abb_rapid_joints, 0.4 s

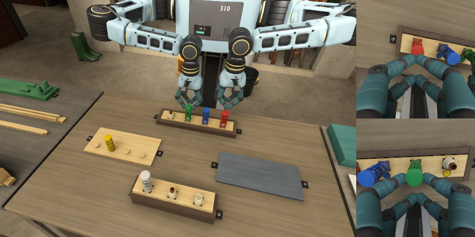R joints 92 29 -100 122 -95 80 6, 345 -39 95, 3 1 -100, -4 -100 -2, 19, tips 19 -19 130, 19 16 131, -19 8 131, -19 -3 131. L joints 104 41 -105 128 -85 79 5, 349 101 131, 0 0 -100, 18 -98 0, 0, tips 18 6 131, 19 -7 130, -19 -7 130, -19 6 131. Torso joints 670. Base. Camera 946 75 598, -70 -19 -69, -25 97 -1
T_ROB_R: MoveAbsJ [92.3,28.7,-100.2,121.8,-95.0,80.5,6.0], vmax, fine, tool0;
T_ROB_R: g_MoveTo 19.3;
T_ROB_R: Set_thumb [18.6,-19.2,130.2];
T_ROB_R: Set_index [18.6,16.3,130.6];
T_ROB_R: Set_middle [-18.6,7.8,130.9];
T_ROB_R: Set_ring [-18.6,-3.3,130.8];
T_ROB_L: MoveAbsJ [104.1,41.4,-104.9,127.6,-85.1,79.0,4.9], vmax, fine, tool0;
T_ROB_L: g_MoveTo 0.0;
T_ROB_L: Set_thumb [18.5,6.4,130.8];
T_ROB_L: Set_index [18.6,-6.7,130.5];
T_ROB_L: Set_middle [-18.6,-6.6,130.5];
T_ROB_L: Set_ring [-18.6,6.3,130.7];
Set_torso [670.3];
Set_base [0.0,0.0,0.0];

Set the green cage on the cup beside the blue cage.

T_ROB_R: MoveAbsJ [92.8,28.3,-99.6,121.2,-93.6,81.4,5.6], vmax, fine, tool0;
T_ROB_R: g_MoveTo 26.0;
T_ROB_R: Set_thumb [18.6,-23.4,130.6];
T_ROB_R: Set_index [18.6,20.7,130.7];
T_ROB_R: Set_middle [-18.6,12.2,131.0];
T_ROB_R: Set_ring [-18.6,-7.9,131.0];
T_ROB_L: Set_thumb [18.4,4.3,129.9];
T_ROB_L: Set_index [18.6,-3.3,128.9];
T_ROB_L: Set_middle [-18.6,-3.5,129.1];
T_ROB_L: Set_ring [-18.6,2.8,129.4];
Set_base [-0.2,-0.2,0.0];
